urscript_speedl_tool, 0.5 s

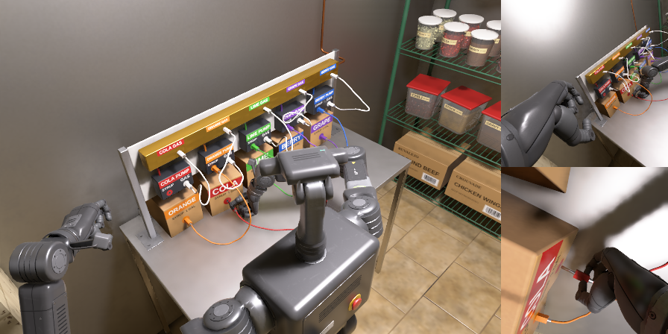R -136 1060 1000, -87 44 -22, 39 89 24, 4, tips 19 33 106, 18 59 108, 7 45 63, -11 43 56, -22 42 51. L -362 647 572, 19 88 43, 15 41 -90, 18, tips 17 -24 106, 17 -70 108, 6 -44 74, -10 -40 66, -21 -39 60. Base. Camera 1103, -4 64 77, 100 6 0

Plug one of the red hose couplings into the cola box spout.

speedl(in_tool([0.017, 0.000, 0.006, 0.00, 0.00, 0.00]), a=5) # right
rq_move(255) # right
set_thumb([0.000, 0.000, 0.000]) # right
set_index([0.000, 0.000, 0.000]) # right
set_middle([0.000, 0.000, 0.000]) # right
set_ring([0.000, 0.000, 0.000]) # right
set_little([0.000, 0.000, 0.000]) # right
speedl(in_tool([0.000, 0.000, 0.000, 0.00, 0.00, 0.00]), a=5) # left
rq_move(207) # left
set_thumb([0.000, 0.000, 0.000]) # left
set_index([0.000, 0.000, 0.000]) # left
set_middle([0.000, 0.000, 0.000]) # left
set_ring([0.000, 0.000, 0.000]) # left
set_little([0.000, 0.000, 0.000]) # left
set_base([0.000, 0.000, 0.000])
